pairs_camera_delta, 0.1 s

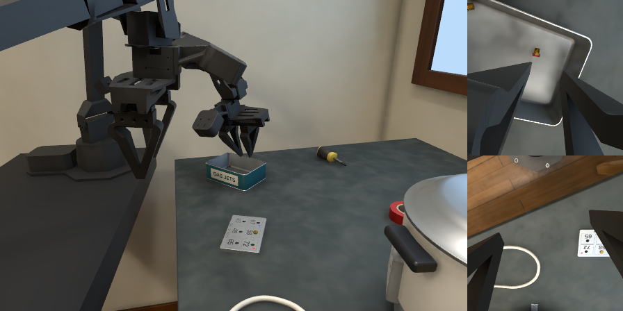R -106 4 403, -6 93 37, -3 -37 93, 66. L 25 -6 732, 24 85 48, 82 8 -56, 23. Camera 334, -3 -93 -37

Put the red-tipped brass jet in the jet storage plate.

R: position x=+0 y=+0 z=+0 rotation rx=+0.0 ry=+0.0 rz=+0.0 | L: position x=-5 y=+8 z=-2 rotation rx=+6.3 ry=+1.4 rz=+0.7 grip=-6
